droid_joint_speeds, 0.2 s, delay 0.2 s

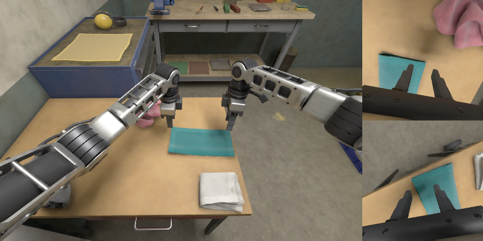R joints 67 25 -76 59 77 -90 -48, 521 -185 875, -17 3 -98, -97 17 17, 48. L joints 52 -1 -44 55 32 -95 -58, 540 40 869, 4 0 -100, 100 -7 4, 40. Torso joints 477. Base. Head 0 49. Camera 118 0 1347, 66 0 -75, 0 -100 0

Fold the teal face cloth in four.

[0.00, 0.00, 0.00, 0.00, 0.00, 0.00, 0.00, 0.57, 0.00, 0.00, 0.00, 0.00, 0.00, 0.00, 0.00, 0.64, 0.000, 0.000, 0.000, 0.00, 0.00, 0.00]
